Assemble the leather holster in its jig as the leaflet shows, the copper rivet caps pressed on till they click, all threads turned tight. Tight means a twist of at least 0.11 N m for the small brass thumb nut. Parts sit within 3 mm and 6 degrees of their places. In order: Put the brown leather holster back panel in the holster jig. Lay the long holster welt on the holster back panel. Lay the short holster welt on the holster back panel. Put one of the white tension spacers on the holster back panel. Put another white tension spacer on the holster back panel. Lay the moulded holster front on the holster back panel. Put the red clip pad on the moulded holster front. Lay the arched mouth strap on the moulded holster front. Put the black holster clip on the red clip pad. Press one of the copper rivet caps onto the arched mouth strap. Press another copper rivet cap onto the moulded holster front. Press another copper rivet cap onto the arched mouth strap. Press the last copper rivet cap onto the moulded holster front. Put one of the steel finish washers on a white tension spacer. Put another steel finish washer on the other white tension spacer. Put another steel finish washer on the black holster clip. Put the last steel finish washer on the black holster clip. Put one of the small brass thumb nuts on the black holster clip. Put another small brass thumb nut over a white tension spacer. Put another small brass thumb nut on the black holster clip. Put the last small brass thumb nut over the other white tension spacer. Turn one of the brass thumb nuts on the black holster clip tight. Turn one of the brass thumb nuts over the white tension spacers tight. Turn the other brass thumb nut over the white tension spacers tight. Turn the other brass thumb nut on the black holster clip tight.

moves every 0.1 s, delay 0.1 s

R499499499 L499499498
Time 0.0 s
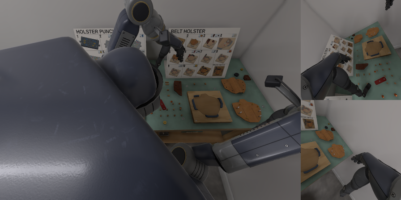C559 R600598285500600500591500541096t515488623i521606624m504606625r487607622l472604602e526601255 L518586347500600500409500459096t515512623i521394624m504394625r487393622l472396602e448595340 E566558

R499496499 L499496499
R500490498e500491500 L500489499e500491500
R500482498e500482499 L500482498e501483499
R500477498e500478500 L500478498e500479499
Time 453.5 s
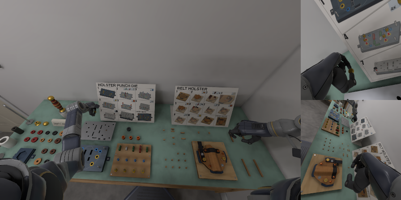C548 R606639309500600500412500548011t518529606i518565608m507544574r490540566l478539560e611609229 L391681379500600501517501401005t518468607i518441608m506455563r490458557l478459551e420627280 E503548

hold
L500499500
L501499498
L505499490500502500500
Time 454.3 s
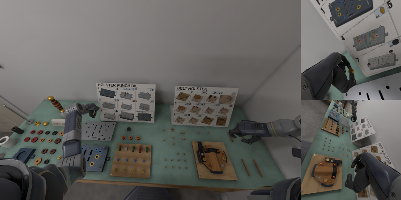C548 R606639309500600500412500548011t518529606i518565608m507544574r490540566l478539560e611609229 L396680372500600500512500401005t518468607i518441608m506455563r490458556l478458551e423631273 E503548

L511500482500504500500
L505500490
hold
hold
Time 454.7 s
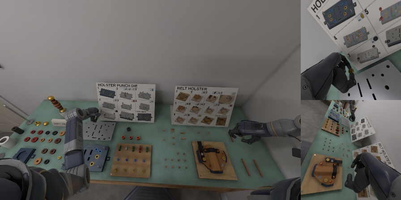C548 R606639309500600500412500548011t518529606i518565608m507544574r490540566l478539560e611609230 L401680364500600501505501400005t518468607i518441608m506455563r490458556l478458551e427635266 E503548

hold
L500499499
B496493500
B488481500
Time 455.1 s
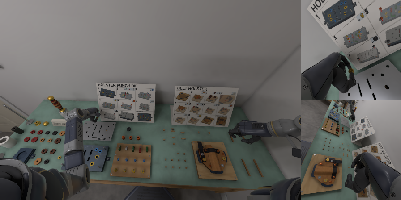C548 R606639309500600500412500548011t518529606i518565608m507544574r490540566l478539560e611609229 L401680364500600500505500400005t518468607i518441608m506455563r490458556l478458551e428635266 E503548

B481469500
B476460499
B472454499
B470452499
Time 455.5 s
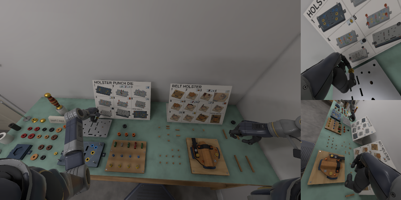C548 R607639308500600500412501548011t518529606i518565608m507544574r490540566l478539560e613609228 L402680363500600500505500400005t518468607i518441608m506455563r490458556l478458551e430635264 E503548

B472454499
B476461499
B482470499
B489482500
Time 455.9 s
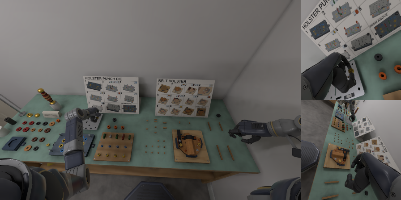C548 R605640310500600500412500548011t518529606i518565608m507544574r490540566l478539560e610609231 L400679365499600501505501400005t518468607i518441608m506455563r490458556l478458551e426635267 E503548

hold
hold
hold
hold
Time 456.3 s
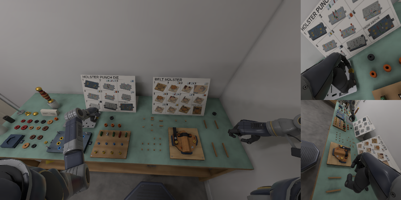C548 R605639310500600500412500548011t518529606i518565608m507544574r490540566l478539560e610609230 L400680365500600501505501400005t518468607i518441608m506455563r490458556l478458551e426635267 E503548

hold
hold
hold
hold
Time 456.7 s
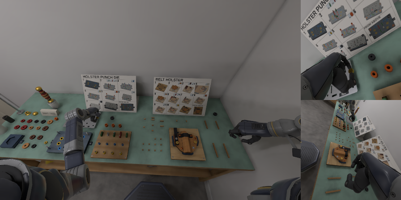C548 R606639309500600500412500548011t518529606i518565608m507544574r490540566l478539560e611609229 L401680364500600501505501400005t518468607i518441608m506455563r490458556l478458551e427635266 E503548

hold
hold
L513499496500504500500
L528499492500508500500
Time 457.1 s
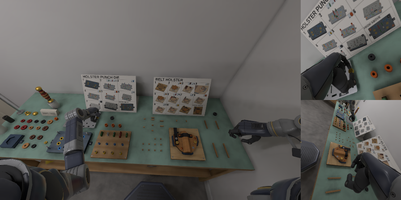C548 R606639309500600500412500548011t518529606i518565608m507544574r490540566l478539560e612609229 L401680364500600500505500400005t518468607i518441608m506455563r490458556l478458551e428635266 E503548

L539499489500511500500
L546499487500514500500
L549500487500514499500
L550500487500513499500
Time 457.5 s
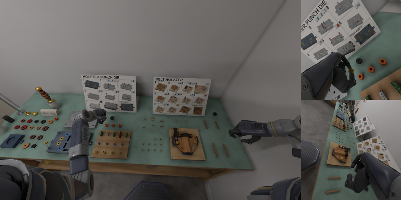C548 R606639309500600500412500548011t518529606i518565608m507544574r490540566l478539560e611609229 L417680360499600500489500401005t518468607i518441608m506455563r490458556l478458551e433637261 E503548

L550500487499513500500
L550500487499513500500
L549500487500513499500
L549500487500514499500
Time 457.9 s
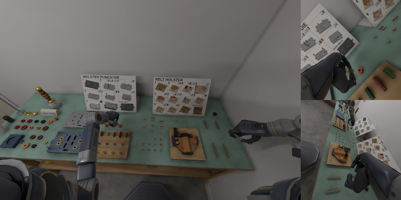C548 R606639309500600500412500548011t518529606i518565608m507544574r490540566l478539560e611609230 L440680355500600500469500405005t518468607i518441608m506455563r490458556l478458551e438639255 E503548

L550499487500514500500
L550499487500514500500
L549500488500513499500
L549500488500513499500
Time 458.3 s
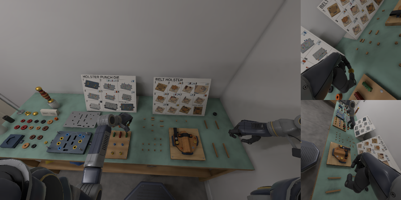C548 R606639309500600500412500548011t518529606i518565608m507544574r490540566l478539560e611609230 L462680350499600500449500414005t518468607i518441608m506455563r490458556l478458551e441639253 E503548

L549500487500513499500
L549500487500513499500
L549499487500513500500
L549499488501514500500e495497518
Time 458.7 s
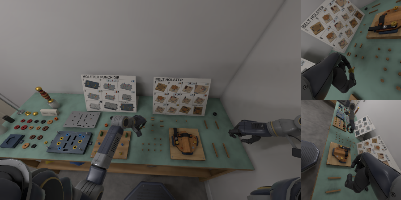C548 R606639309500600500412500548011t518529606i518565608m507544574r490540566l478539560e611609230 L485680344500600500433500426005t518468607i518441608m506455563r490458556l478458551e441639255 E503548

L549499488500514499500
L549499487500513499500
L550499487500513499500
L550499487500513499500
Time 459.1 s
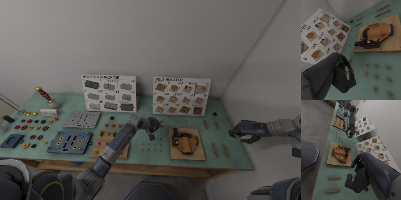C548 R606640309500600500412500548011t518529606i518565608m507544574r490540566l478539560e611609229 L508680339499600500419499441005t518468607i518441608m506455563r490458556l478458551e440638264 E503548

L549499488500513499500
L548500488500513499500
L543501489501512499500
L536504490501511499500
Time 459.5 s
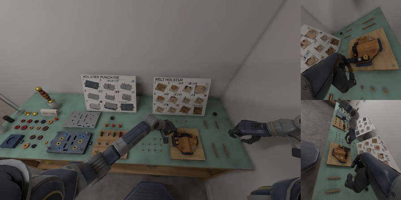C548 R606640309500600500412500548011t518529606i518565608m507544574r490540566l478539560e611609229 L530680334500600499409499459005t518468607i518441608m506455563r490458556l478458551e445633278 E503548

L522511493500507499500
L510515497
L502510499
hold
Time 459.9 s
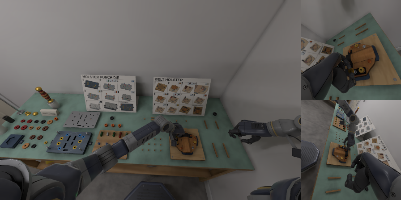C548 R605640309500600500412500548011t518529606i518565608m507544574r490540566l478539560e611609229 L541685331500600499405500469005t518468607i518441608m506455563r490458556l478458551e450630284 E503548

hold
hold
hold
L499500499
L499501499
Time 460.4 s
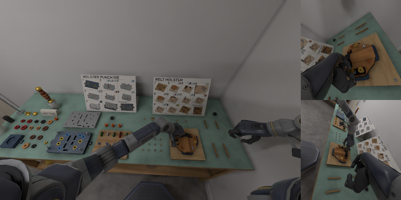C548 R605640309500600500412500548011t518529606i518565608m507544574r490540566l478539560e611609229 L541685331500600500405500469005t518468607i518441608m506455563r490458556l478458551e451630283 E503548

L499502499
L499502499
L499503499
L499503499
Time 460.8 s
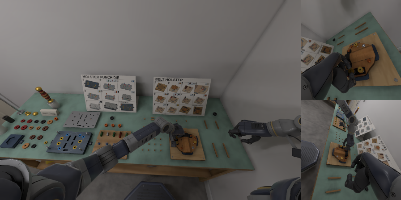C548 R605640309500600500412500548011t518529606i518565608m507544574r490540566l478539560e611609229 L541686331500600500405500469005t518468607i518441608m506455563r490458556l478458551e451630283 E503548

L499503499
L499502499500501500500
L499501499501507500500
L499501499501514500500
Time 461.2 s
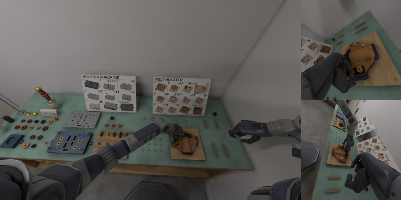C548 R605640309500600500412500548011t518529606i518565608m507544574r490540566l478539560e611609229 L541688331500600500405500470005t518468607i518441608m506455563r490458556l478458551e451630283 E503548

L499501499500517500500
L499501499499517500500
L499501499500517500500
L499500499500517500500t499495498r500499500
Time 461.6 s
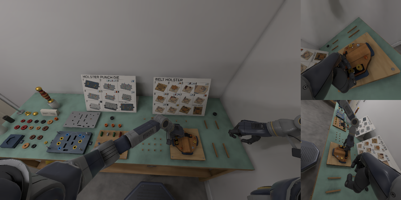C548 R605640309500600500412500548011t518529606i518565608m507544574r490540566l478539560e611609230 L542688331500600500400500493005t518468607i518441608m506455563r490458556l478458551e453627288 E503548

L499500499500517500500
L499500499500516500500
L499500499500510500500
hold
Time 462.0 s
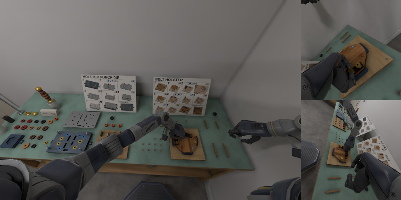C548 R605640309500600500412500548011t518529606i518565608m507544574r490540566l478539560e611609229 L542688331500600500402500518005t518468607i518441608m506455563r490457556l478458551e456623293 E503548

hold
Lt500496498i501506497
L498499499t500499499i500502499
Lt500501500i500499500
Lt500503501i500498500
Lt500504501i500497500
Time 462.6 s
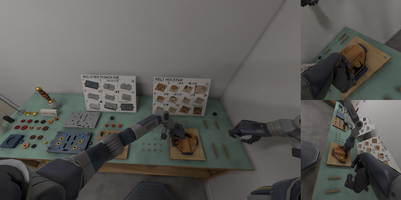C548 R605640309500600500412500548011t518529606i518565608m507544574r490540566l478539560e611609229 L542688331500600500402500521006t518468607i518439608m506455563r490457556l478458551e457623293 E503548

L499498500t500504500i500497500
L499493500t500502500
L498485499t500500499i500498500m500501504r500501502l500502503e494498504
L494478499500498500500m500501507r500502506l500501503e488499503
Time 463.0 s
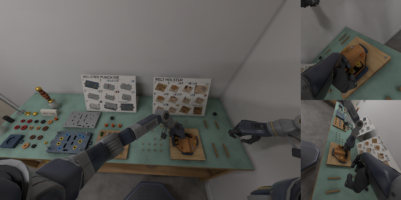C548 R605639309500600500412500548011t518529606i518565608m507544574r490540566l478539560e611609229 L541686331500600500402500521012t518472607i518436608m506455563r490457556l478458551e457623294 E503548

L486474500500495500500m500501507r500501505l501502506
L470476501500490500500m500500506l501500504
L456479502500486500500m500500504r500500502l500500503
L450480502500483500500m500500503r500500502l500500502
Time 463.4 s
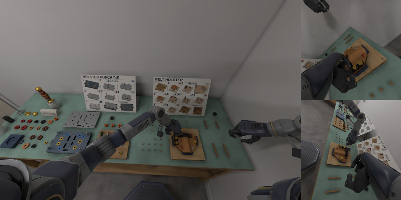C548 R605640309500600500412500548011t518529606i518565608m507544574r490540566l478539560e611609229 L532676332500600500400500510011t518472606i518435608m506457572r490459562l478460556e447625291 E503548

L449481501499483500500r500500502
L450482500499483501500r500500502
L450483500500483501500r500500502l501500501
L449483499500483501500
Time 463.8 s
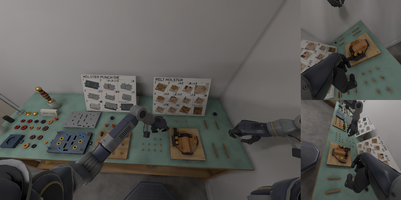C548 R606639309500600500412500548011t518529606i518565608m507544574r490540566l478539560e611609229 L510667333501600500401501483011t518472606i518435608m506457574r490459564l478460558e436633276 E503548

L448483499499483501500r500501501
L448484498499483501500l500501501
L448484497499483501500r500501501
L449484496500483501500
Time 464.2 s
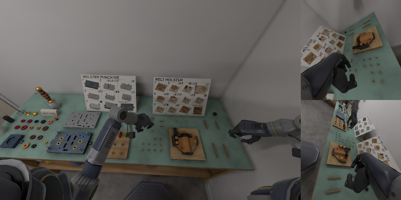C548 R606639309500600500412500548011t518529606i518565608m507544574r490540566l478539560e611609230 L488660332501600500409501457011t518472606i518435608m506457574r490460566l479461559e435638260 E503548

L449485495500483501500
L448486494499483500500
L448486493499484500500
L448486492499484501500
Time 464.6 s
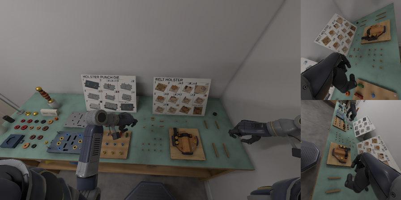C548 R606640309500600500412500548011t518529606i518565608m507544574r490540566l478539560e611609230 L465653330501600500424501435011t518472606i518435608m506457574r490460566l478461560e440639250 E503548

L448486492499483501500
L448487491500483500500
L448488490500484500500
L448488489499485501500
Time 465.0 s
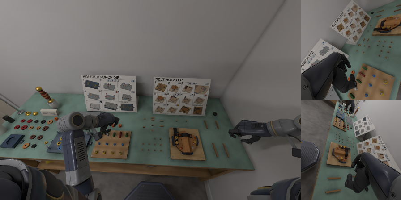C548 R606640309500600500412500548011t518529606i518565608m507544574r490540566l478539560e611609230 L443647327501600501443501418011t518472606i518435608m506457574r490460566l478461560e443640247 E503548

L448487489499485501500
L450488489500484500500e486499504
L452489489500483500500
L460491489499486500500
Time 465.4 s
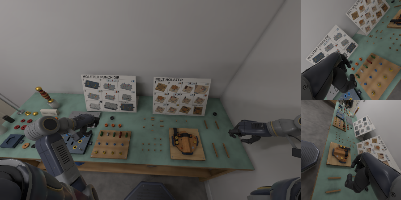C548 R606639309500600500412500548011t518529606i518565608m507544574r490540566l478539560e611609230 L420641322501600500465501406011t518472606i518435608m506457574r490460566l478461560e439639249 E503548

L472493492500491500500
L485497496500495501500
hold
hold
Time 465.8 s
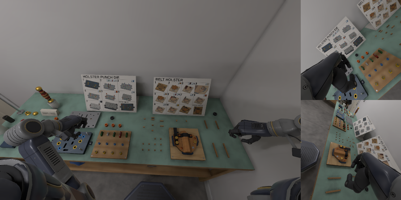C548 R606639309500600500412500548011t518529606i518565608m507544574r490540566l478539560e611609230 L410639319500600500477500403011t518472606i518435608m506457574r490460566l478461560e436639250 E503548

hold
hold
hold
B500501500
B500506500
